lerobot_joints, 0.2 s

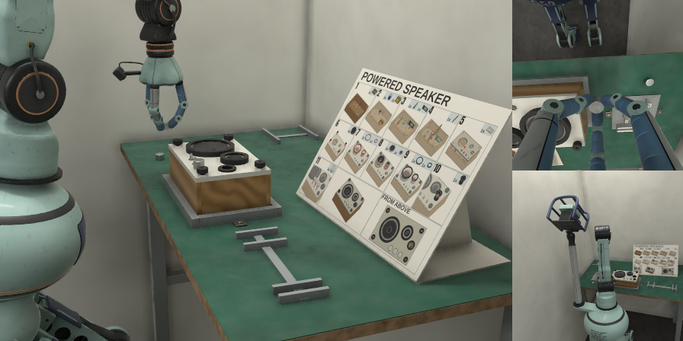R joints -22 -8 138 -5 40 -30, 245 107 133, 0 1 -100, 55 83 1, 15, tips 0 -16 146, 11 7 146, -14 8 146. Torso joints 209. Base. Camera -30 -1246 481, 33 89 -32, 94 -34 0
{"j1.pos": -22.4, "j2.pos": -7.6, "j3.pos": 138.2, "j4.pos": -5.4, "j5.pos": 39.9, "j6.pos": -30.3, "grip.pos": 10, "thumb_x.pos": 0.0, "thumb_y.pos": -16.4, "thumb_z.pos": 145.9, "index_x.pos": 11.4, "index_y.pos": 7.2, "index_z.pos": 146.0, "middle_x.pos": -14.2, "middle_y.pos": 7.9, "middle_z.pos": 145.7, "t1.pos": 208.6, "forward.pos": 0.0, "left.pos": 0.0, "turn_left.pos": 0.0}

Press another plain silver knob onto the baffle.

{"j1.pos": -11.5, "j2.pos": -10.9, "j3.pos": 138.7, "j4.pos": -3.0, "j5.pos": 42.2, "j6.pos": -28.4, "grip.pos": 0, "thumb_x.pos": 0.0, "thumb_y.pos": 0.5, "thumb_z.pos": 137.3, "index_x.pos": -8.6, "index_y.pos": -5.8, "index_z.pos": 132.8, "middle_x.pos": 6.5, "middle_y.pos": -3.3, "middle_z.pos": 132.7, "t1.pos": 208.6, "forward.pos": -0.1, "left.pos": 0.1, "turn_left.pos": 0.0}
